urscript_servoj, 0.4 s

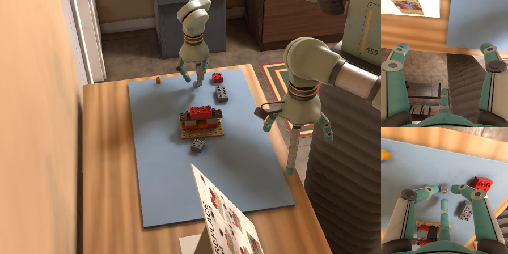R joints 61 97 -84 113 -119 81 49, 286 -540 44, 0 0 -100, -57 82 0, 29, tips 0 -23 147, 20 11 147, -19 11 146. L joints 100 12 -85 90 -121 120 -52, 482 -2 245, 0 0 -100, 0 -100 0, 142, tips 0 82 147, 71 -41 147, -71 -41 147. Torso joints 392. Base. Camera 1209 457 1066, -49 -55 -67, -72 69 -4
servoj([1.0728, 1.6961, -1.4590, 1.9679, -2.0750, 1.4128, 0.8619]) # right
rq_move(203) # right
set_thumb([0.000, -0.023, 0.147]) # right
set_index([0.020, 0.011, 0.147]) # right
set_middle([-0.019, 0.011, 0.146]) # right
servoj([1.7442, 0.2151, -1.4759, 1.5762, -2.1159, 2.0984, -0.9044]) # left
rq_move(0) # left
set_thumb([0.000, 0.082, 0.147]) # left
set_index([0.071, -0.041, 0.147]) # left
set_middle([-0.071, -0.041, 0.147]) # left
set_torso([0.392])
set_base([0.000, 0.000, 0.0000])

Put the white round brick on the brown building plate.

servoj([1.0559, 1.6829, -1.4804, 1.9554, -2.0754, 1.3681, 0.8832]) # right
rq_move(228) # right
set_thumb([0.000, -0.015, 0.146]) # right
set_index([0.013, 0.008, 0.146]) # right
set_middle([-0.014, 0.008, 0.146]) # right
set_base([0.000, 0.000, 0.0002])
